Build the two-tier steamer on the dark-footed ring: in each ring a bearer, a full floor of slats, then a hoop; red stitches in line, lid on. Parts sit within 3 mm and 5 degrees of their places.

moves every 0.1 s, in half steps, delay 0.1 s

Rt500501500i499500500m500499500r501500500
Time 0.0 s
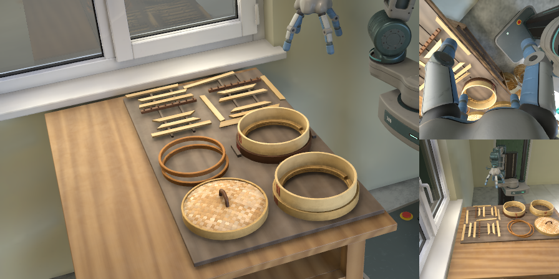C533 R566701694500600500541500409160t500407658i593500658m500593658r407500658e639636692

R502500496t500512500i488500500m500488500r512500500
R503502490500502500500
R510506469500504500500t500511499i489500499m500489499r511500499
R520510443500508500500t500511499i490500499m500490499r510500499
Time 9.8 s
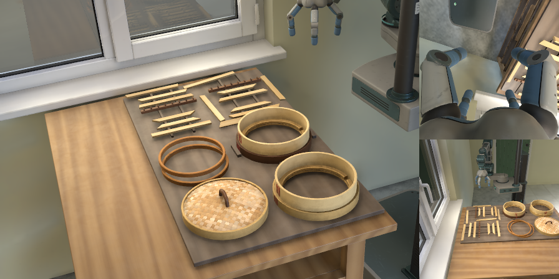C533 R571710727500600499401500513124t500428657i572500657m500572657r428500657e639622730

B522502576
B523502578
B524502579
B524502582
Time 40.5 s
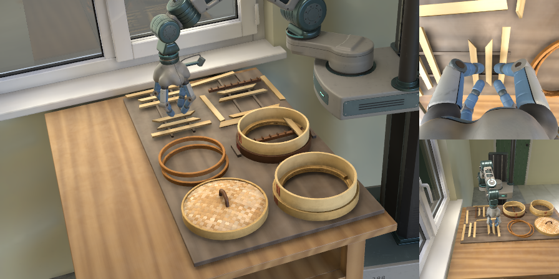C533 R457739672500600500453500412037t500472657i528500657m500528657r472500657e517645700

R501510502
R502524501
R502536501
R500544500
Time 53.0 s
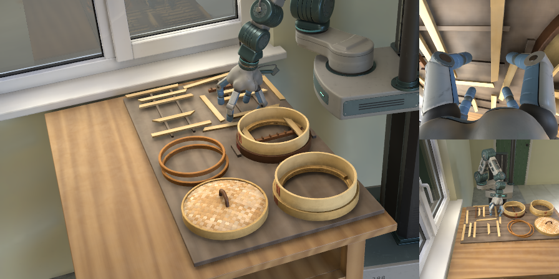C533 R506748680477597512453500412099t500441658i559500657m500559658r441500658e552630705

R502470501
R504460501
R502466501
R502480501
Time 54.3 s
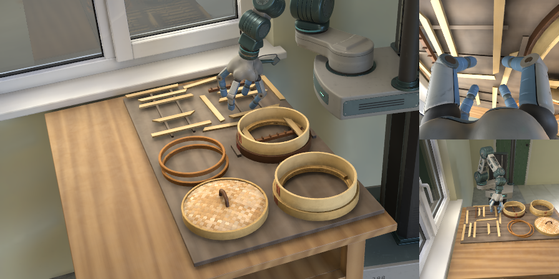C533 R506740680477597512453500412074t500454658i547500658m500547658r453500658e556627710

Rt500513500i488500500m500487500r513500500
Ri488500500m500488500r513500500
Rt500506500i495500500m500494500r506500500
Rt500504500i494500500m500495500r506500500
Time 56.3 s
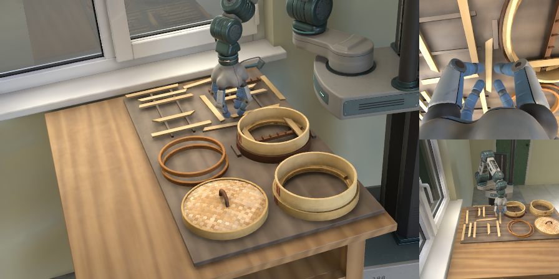C533 R500741667500600500444500417037t500472657i528500657m500528658r472500658e542632705

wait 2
R494504500
R485512500
R473526499500502500500
R467536499e469530485
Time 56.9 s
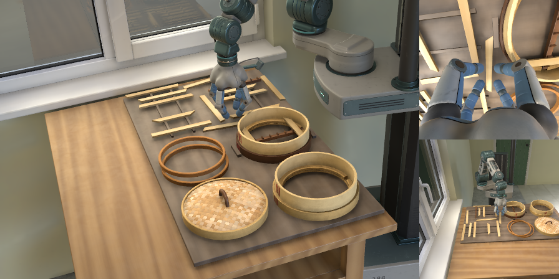C533 R499742667500600500444500417037t500472657i528500657m500528658r472500658e541632704

R472542497
R487540499
R496530499
R498518501
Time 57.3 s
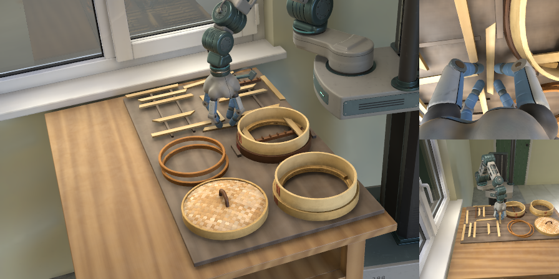C533 R494751666500600500444500417037t500472657i528500657m500528658r472500658e535638701

hold
hold
Rt500505500i495500500m500495500r505500500
hold
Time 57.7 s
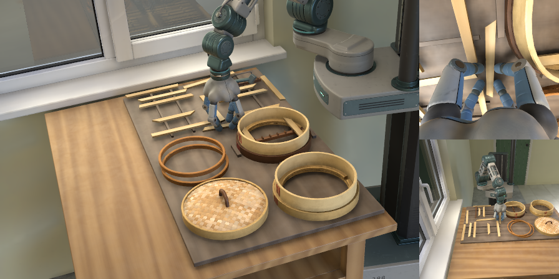C533 R493753666500600500444500417036t500472657i528500657m500528658r472500658e535639700

Rt500505500i495500500m500495500r505500500
Rt500505500i495500500m500495500r505500500
Rt500502500i499500500m500494500r503500500
Rt500502499i496500498m500495498r505500498
Rt500504498i492500496m500492496r508500496
hold
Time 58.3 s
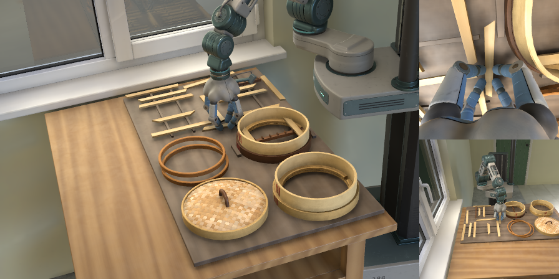C533 R493752666499600500444499417025t500478658i523500658m500522658r477500658e535639701

hold
Rt500503498i495500498m500494497
Rt500503499i495500499m500494498r506500498
Rt500503499i494500498
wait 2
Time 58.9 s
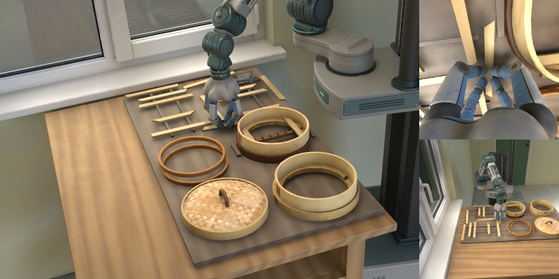C533 R493752666499600500443500418017t500482656i518500656m500518656r481500656e535639701

R502498501m500494497
R502488501
R500464500
R500438500
R504422499500502500500
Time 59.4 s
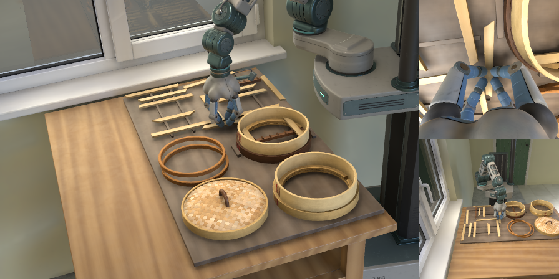C533 R494749666500600500444500417018t500481656i518500656m500518656r481500656e536637702

R511420495501510498500
R527432485505526497500
R545450475509544495500
R567472465511564493500
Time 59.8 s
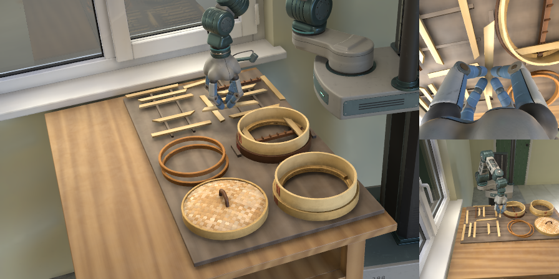C533 R496733665501600501436501423018t500481656i518500656m500518656r481500656e542631706

R582490459512580491500
R589498455514588490500
R591500455514590490500
R592500457514588490500e507506480
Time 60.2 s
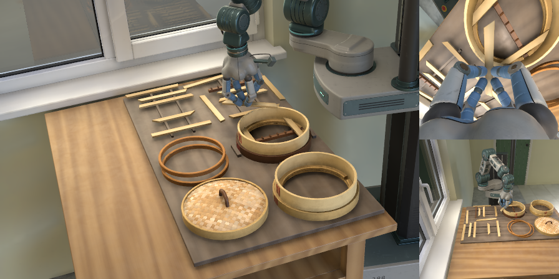C533 R513729657508599507406510467018t500481656i518500656m500518656r481500656e546629702

R588502458514586490500e506510482
R575510463512576493500e501504479
R561516471509560494500e499506482
R538518481505538495500e496506485
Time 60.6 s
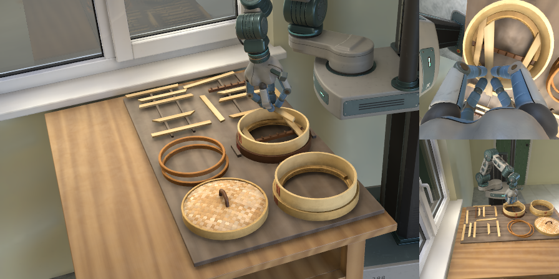C533 R531730648519598509405516528018t500481656i518500656m500518656r482500656e547630697

R521516492501520496500
R507510496499508498500
hold
R500500500
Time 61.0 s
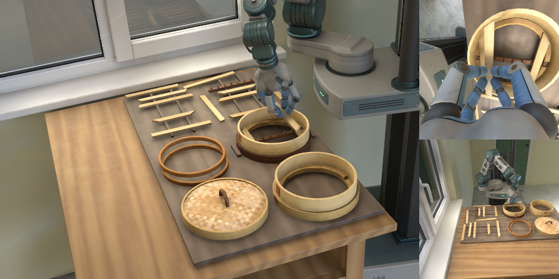C533 R537733646523597508413517546018t500481656i518500656m500518656r482500656e547630695

hold
hold
R500504500
R499508498500502500500
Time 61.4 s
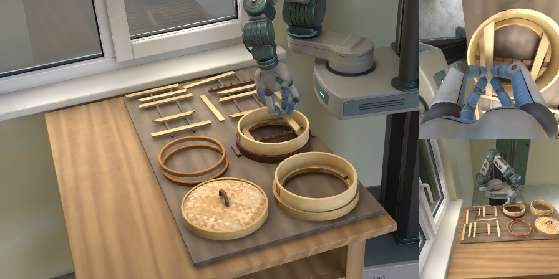C533 R537733646523597507413517546018t500481656i518500656m500518656r482500656e547630695

R499516498
R500526500
R505534503
R509538502
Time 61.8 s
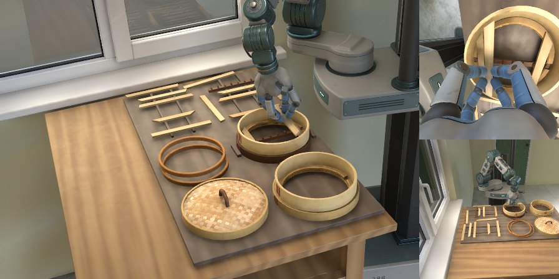C533 R537737645523597507413517547018t500481656i518500656m500518656r482500656e546631693

R507536502
R505530503
R502520501
R502510499
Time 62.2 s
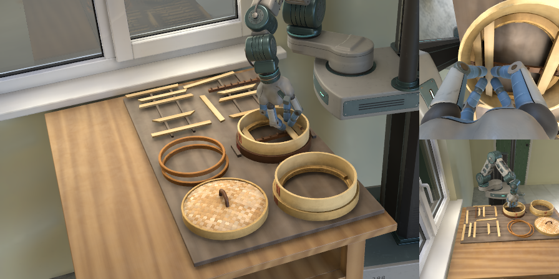C533 R538745646523597507413517547018t500481656i518500656m500518656r482500656e545634690

hold
hold
Rt500501499i496500498m500496498r505500498
Rt500497500i502500500m500501499r499500499
Rt500492501i508500501m500508501r493500501
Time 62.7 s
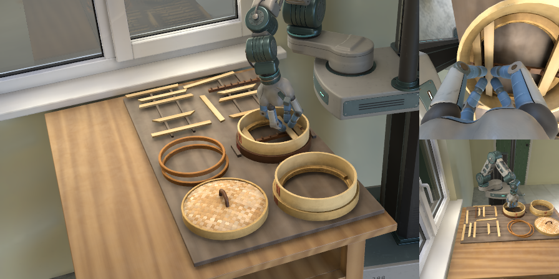C533 R538745646523597507413517547018t500481656i518500655m500518656r481500656e545634690

Rt500491501i510500502m500510501r491500501
Rt500494501i511500503m500509502
Rm500504501
Ri503500501
